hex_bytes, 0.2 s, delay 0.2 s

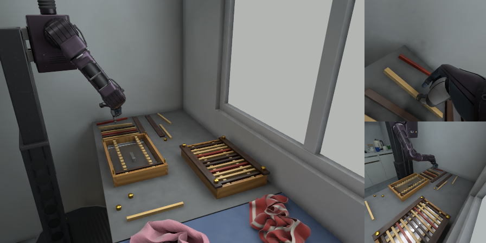R -409 569 1407, 0 100 0, -31 0 95, 8, tips 12 24 105, 13 54 106, 5 37 62, -9 34 55, -18 32 50. Base. Camera 614, 0 38 92, 100 1 0

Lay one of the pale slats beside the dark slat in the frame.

7F77F385A800800800D3F7F77CE8007F3824801800800800800800800800800800800800800
